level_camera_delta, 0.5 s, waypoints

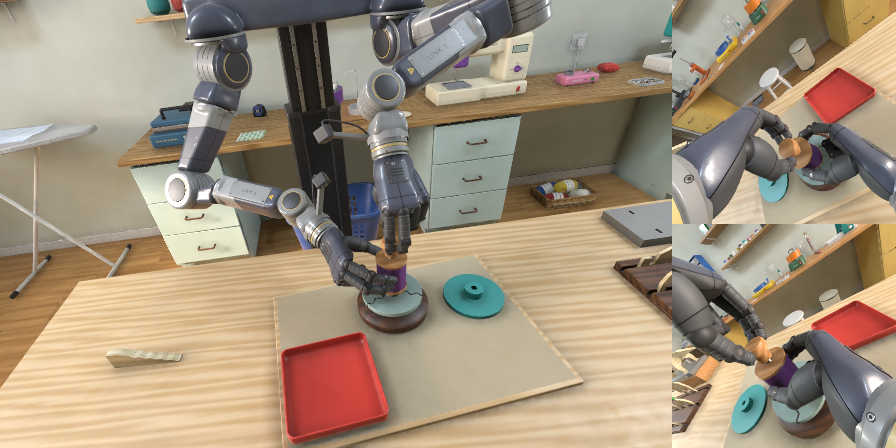R 50 437 471, 92 34 -19, -20 0 -98, 46, tips 16 17 124, 25 77 125, 7 78 125, -10 43 56, -22 41 51. L 56 367 470, 0 100 0, -14 0 99, 25, tips 15 -26 124, 24 -67 125, 6 -66 125, -10 -43 56, -22 -42 51. Base. Camera 542, -6 57 82, 99 11 0

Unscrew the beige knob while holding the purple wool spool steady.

R499501499500500500486t502543484i497476494m499478493r500500500l500500500 L499499500500402499486t501492499i499504499m500504499r500499500l500500500 B500500500
